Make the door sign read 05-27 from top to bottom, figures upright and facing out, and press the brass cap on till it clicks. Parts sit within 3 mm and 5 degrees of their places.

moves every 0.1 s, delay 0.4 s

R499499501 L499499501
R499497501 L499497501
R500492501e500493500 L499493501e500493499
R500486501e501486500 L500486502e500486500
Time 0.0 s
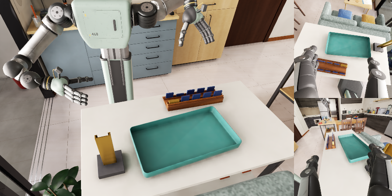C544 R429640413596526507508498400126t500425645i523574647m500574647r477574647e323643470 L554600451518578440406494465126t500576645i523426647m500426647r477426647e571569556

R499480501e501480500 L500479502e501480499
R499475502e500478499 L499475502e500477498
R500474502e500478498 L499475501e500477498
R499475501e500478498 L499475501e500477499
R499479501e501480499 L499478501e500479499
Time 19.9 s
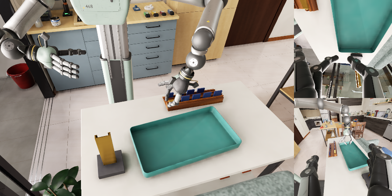C544 R429603413596526507508499400126t500425645i523574647m500574647r477574647e323606470 L526652407461592495522504403021t500520645i523399631m500481646r477398629e574563477

L543508532
L544508533
L543508532499500500500
L544508532
L544508533
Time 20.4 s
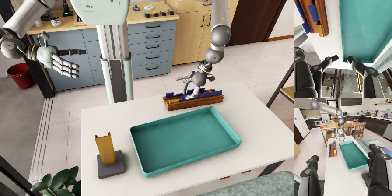C544 R429603413596526507508499400126t500425645i523574647m500574647r477574647e323606470 L551658425462592494522503402021t500520645i523399631m500481646r477398629e582562497

L544508532
L544509532
L543508532499500500500
L543508532
L542510532499500499500
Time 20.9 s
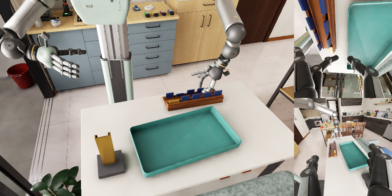C544 R429603413596526507508499400126t500425645i523574647m500574647r477574647e323606470 L575662443462592493522502402021t500520645i523399631m500481646r477398629e584561511

L540517530
L535524527
L526527520
L518528514e496511480
L509521508
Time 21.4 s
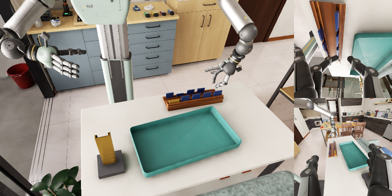C544 R429603413596526507507498400126t500425645i523574647m500574647r477574647e323606470 L599668461461592491522500402021t500520645i523399631m500481646r477398629e584561515

L503512504
L499506504
hold
hold
hold
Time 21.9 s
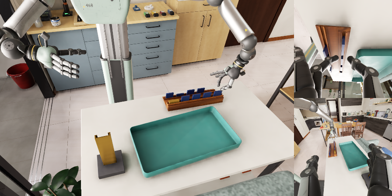C544 R429603412596526507507499400126t500425645i523574647m500574647r477574647e323605470 L611682469461592492522500402021t500520645i523399631m500481646r477398629e583566506

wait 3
L498498499
L497499498
hold
L499499501
hold
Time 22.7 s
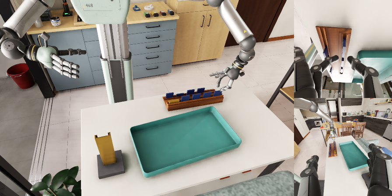C544 R429603413596526507508499400126t500425645i523574647m500574647r477574647e323605470 L611683469462592492522500402021t500520645i523399631m500481646r477398629e583567506

hold
L499502501499499500500
L499507502499498500500i500498498
L499511502t500497500m500503500
L499513502t500495500m500504500
L499512502m500504500
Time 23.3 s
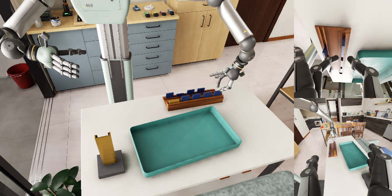C544 R429603413596526507508499400126t500425645i523574647m500574647r477574647e323605470 L610683468462592491522500402021t500520645i523399631m500481646r477398629e583567506

L499508501t500495500m500504500
L499503501t500495500m500504500
Lt500495500m500504500
L499499501t500495500m500505500
Lt500495500m500505500
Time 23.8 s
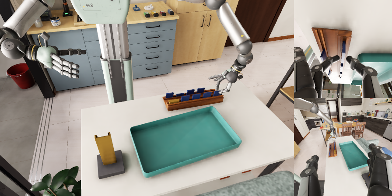C544 R429603413596526507507499400126t500425645i523574647m500574647r477574647e323605470 L610689469462592490524500403015t500517645i523400631m500484646r477398629e582570504

Lt500498499m500503499
Lt500488494i500500499m500519490r500503503
Lt500479488i500503502m500533479r500506505
L499497501t500474484i500505504m500539473
L499493501i500505504m500538474r500506505
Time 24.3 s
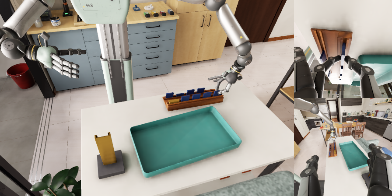C544 R429603413596526507508498400126t500425645i523574647m500574647r477574647e323605470 L610690469462592490524499403005t500511645i523400631m500489647r477398629e582571504

L499483500i500504503r500506505
L499472500i500503502m500538474r500507505
L493462497r500507505
L484458491501500500500
L472463482i500502501r500505503
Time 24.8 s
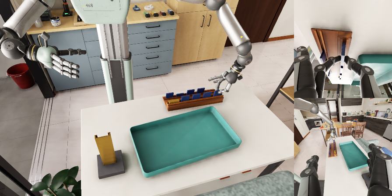C544 R429603413596526507508499400126t500425645i523574647m500574647r477574647e323605470 L610689469462592490524499403001t500509644i523407637m500490646r477403634e582570504

L462474475
L456482470i500503502
L454486469501500501500i500504502r500503501
L454487469
L456487470i500502501r500503502
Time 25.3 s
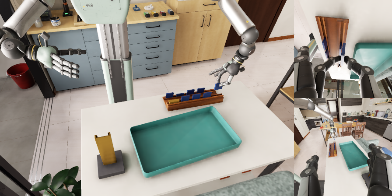C544 R429603413596526507508498400126t500425645i523574647m500574647r477574647e323605470 L604672464463592491524500403001t500509644i523411640m500490646r477412640e584561514

L455487470i500503501r500505502
L454487470
L455487470500500501500i500503501r500502501
L455486470501500501500i500504502m500538473r500502501
L455486470
